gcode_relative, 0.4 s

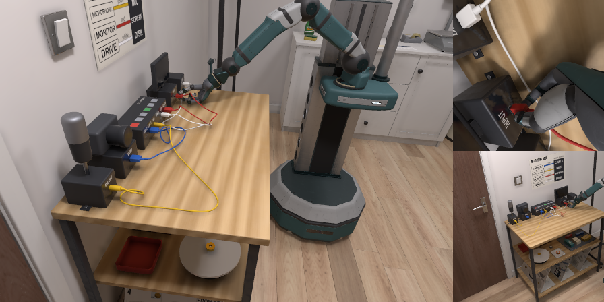R 276 -722 41, 39 -92 -6, -13 1 -99, 2, tips 16 34 124, 16 56 125, 7 45 64. Base. Camera 1381 -428 525, -83 -7 -55, -11 99 5

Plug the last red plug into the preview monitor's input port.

G91 G1 X1.9 Y-3.2 Z-1.8 A0.0 B0.0 C0.0 S0.0
M100 (thumb) 0.4 4.1 -1.1
M100 (index) 0.1 -3.4 -1.2
M100 (middle) 0.0 0.0 -1.4
